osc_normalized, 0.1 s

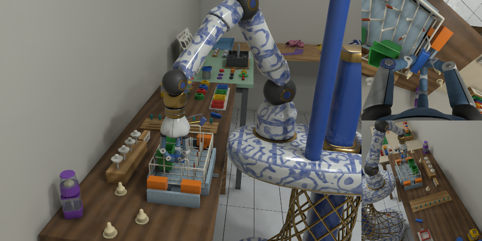R 366 289 142, 1 -1 -100, -6 100 -1, 11, tips 0 -20 146, 5 9 143, -6 9 143. Base. Camera 121 1182 686, 23 -88 -41, -97 -24 -1

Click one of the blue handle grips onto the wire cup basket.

[0.000, 0.000, 0.000, 0.000, 0.000, 0.000, 0.82, 0.000, 0.000, 0.000, 0.004, 0.009, -0.002, 0.000, 0.000, 0.000, 0.000, 0.000, 0.000]
